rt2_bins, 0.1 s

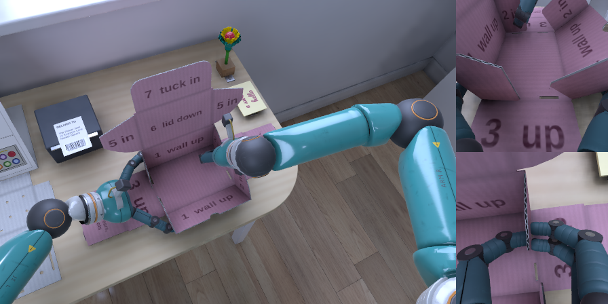R 567 -98 27, 53 -1 -85, -2 -100 0, 0, tips 0 -10 128, 12 5 130, -12 5 130. L 523 61 24, 9 -90 -43, -99 -6 -9, 126, tips 0 94 133, 12 -93 134, -12 -90 135. Base. Camera 238 109 746, 39 -27 -88, -40 -91 11

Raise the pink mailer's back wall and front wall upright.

0 128 128 128 128 128 128 255 128 128 128 128 128 128 128 128 128 128 128 128 128 128 128 0 128 128 128 128 128 128 128 128 128 128 128 128
